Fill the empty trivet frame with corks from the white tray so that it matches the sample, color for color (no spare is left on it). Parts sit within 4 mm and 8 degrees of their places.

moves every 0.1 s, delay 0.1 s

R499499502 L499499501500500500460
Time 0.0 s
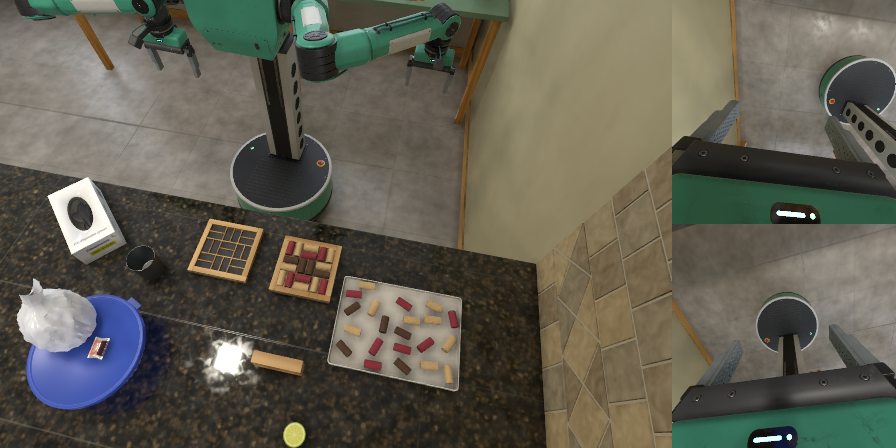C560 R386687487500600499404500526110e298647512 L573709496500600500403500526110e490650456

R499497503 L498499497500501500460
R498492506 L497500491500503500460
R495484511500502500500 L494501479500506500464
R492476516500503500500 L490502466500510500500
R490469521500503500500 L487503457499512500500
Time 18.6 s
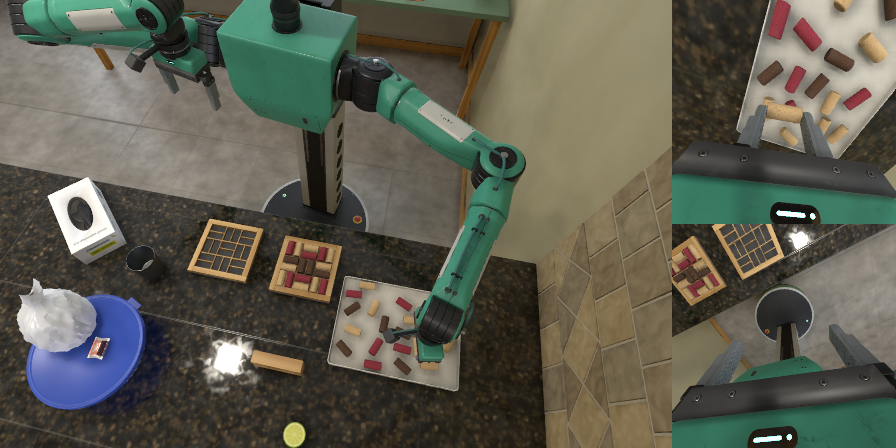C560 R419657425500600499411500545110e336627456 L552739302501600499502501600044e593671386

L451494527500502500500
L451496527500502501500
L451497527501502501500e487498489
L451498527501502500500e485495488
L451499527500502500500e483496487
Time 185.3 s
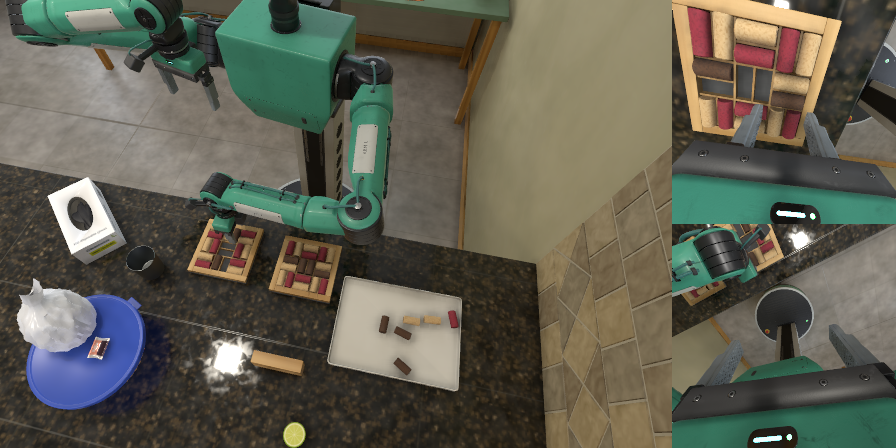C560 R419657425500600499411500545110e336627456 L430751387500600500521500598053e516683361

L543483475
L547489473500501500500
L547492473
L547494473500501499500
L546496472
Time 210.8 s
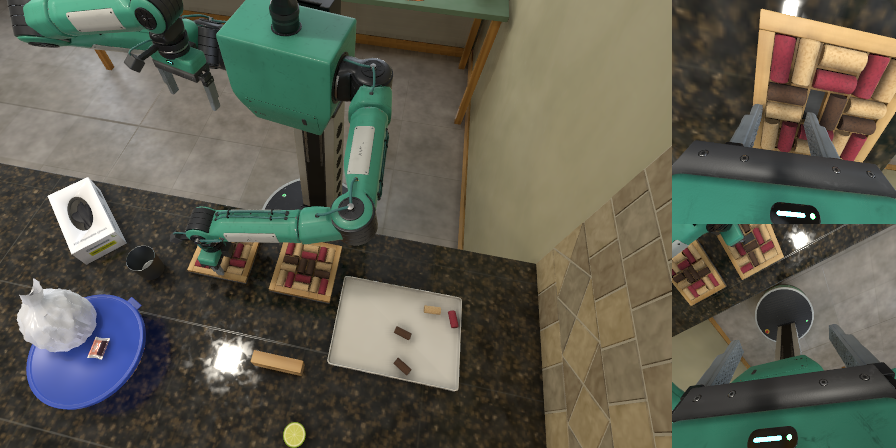C560 R419657425500600499411500545110e336628456 L421758365500600500521500598054e513685361

L501499500
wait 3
L501493501
L502486501e502490499
L510479498500499500500
L521475493500497500500
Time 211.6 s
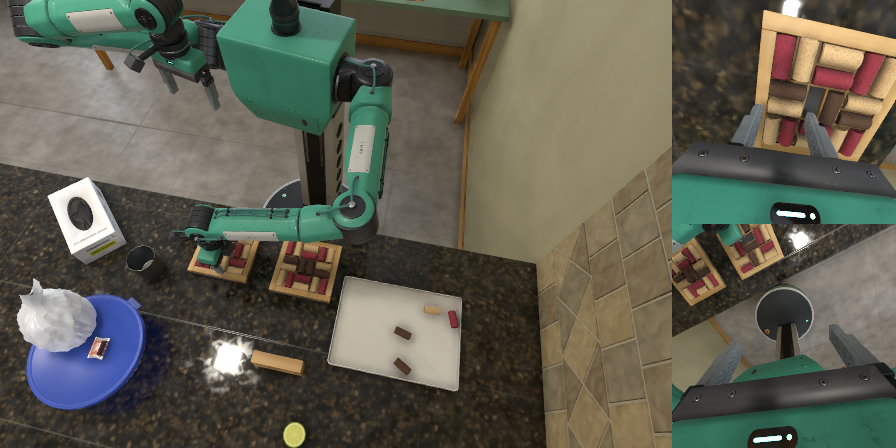C560 R419657425500600499411500545110e336628456 L422754365500600500521500598053e513682361

L535477488500493500500
L545482484501489500500
L549488482501486500500e546492500
L550491482500485500500
L549493482500484500500
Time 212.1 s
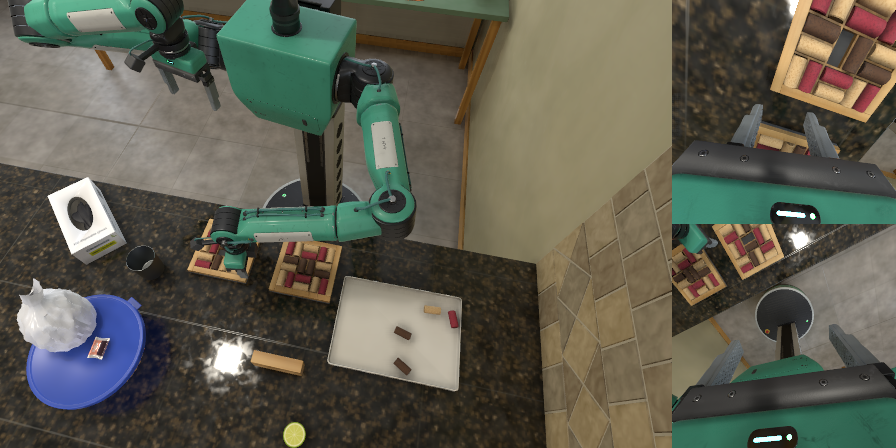C560 R419657425500600499411500545110e336628456 L443744356500600500502500600053e533676360

L549495482500484500500
L550497482500484500500e542498510
L550497482500484500500e541496512
L550497482500485500500
L550498482500485500500
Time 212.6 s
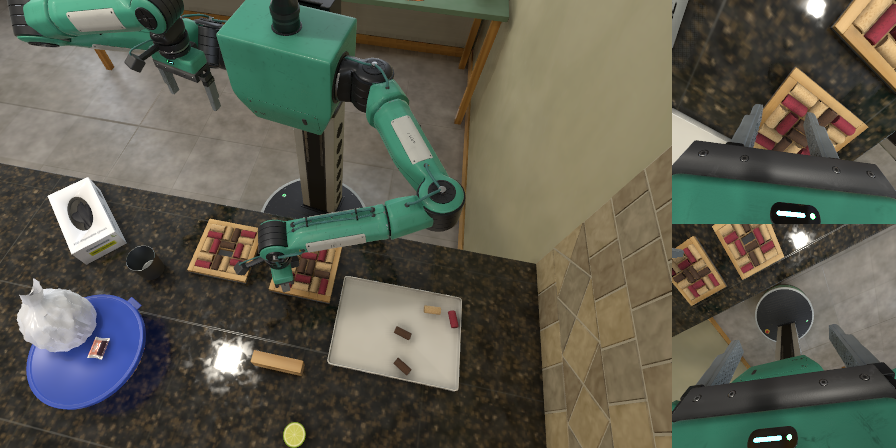C560 R419657425500600499411500545110e336628456 L470742346500600500472500596053e558675365

L549499482500484500500
L549500482500484500500
L549500482500484500500e531499517
L549500482500484500500e529498518
L550500482500485499500e527500518
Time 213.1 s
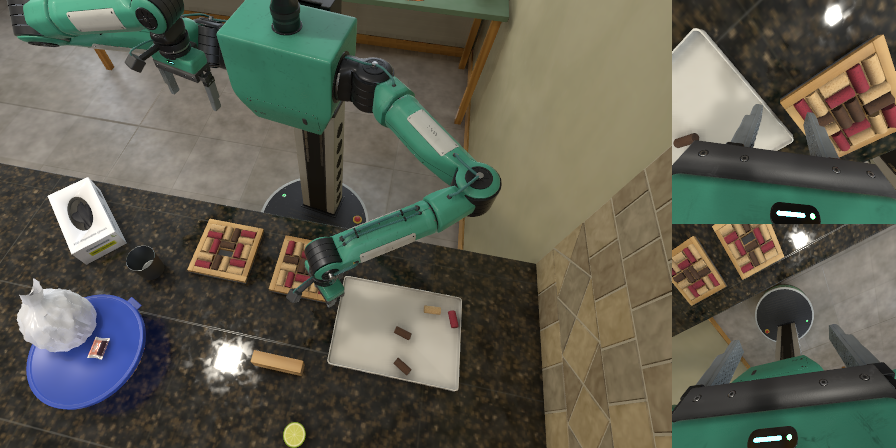C560 R419656425500600499411500545110e336628456 L498742335499600500444500583053e579675375

L550501483500485499500e524502517
L549501482500484500500e522502517
L548502482500484500500e519502516
L549504483500484500500e516501514
L548506483500485500500e514501513
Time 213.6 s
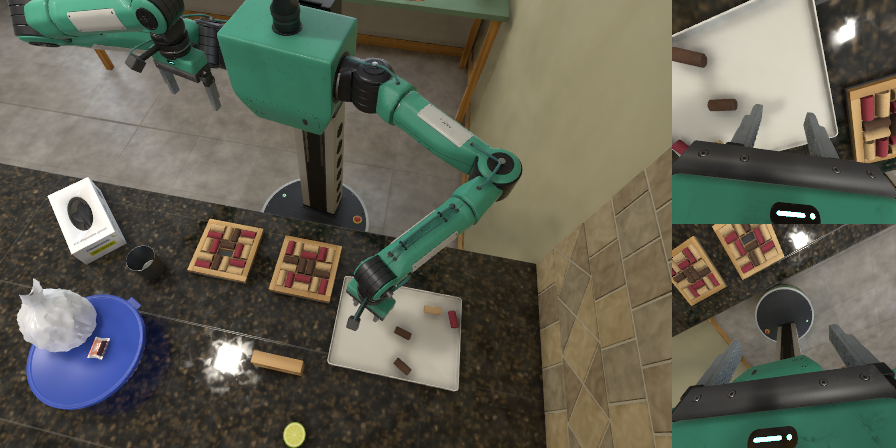C560 R419657425500600499411500545110e336628456 L525744325500600500422500563053e593676386

L545508483500487500500
L541510485500490499500
L531513489499494499500
L519515493
L509513498
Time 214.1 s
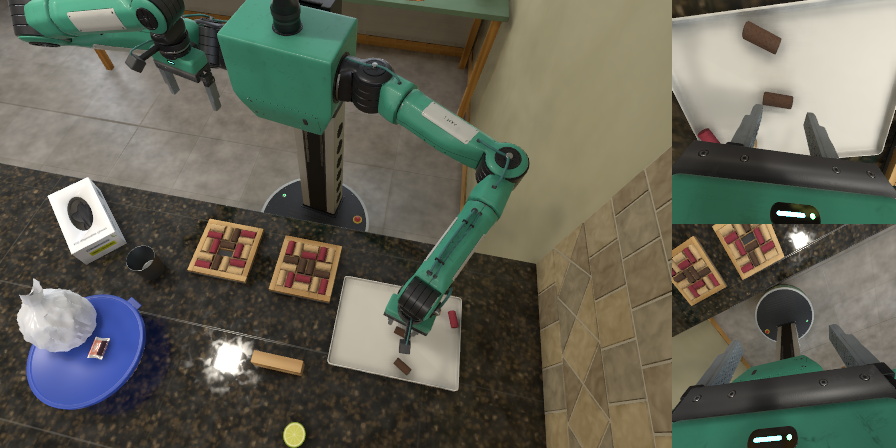C560 R419657425500600499411500545110e336628456 L546751317500600500412500547053e599677391

L502509500500500500500
L499504501
hold
hold
hold
hold
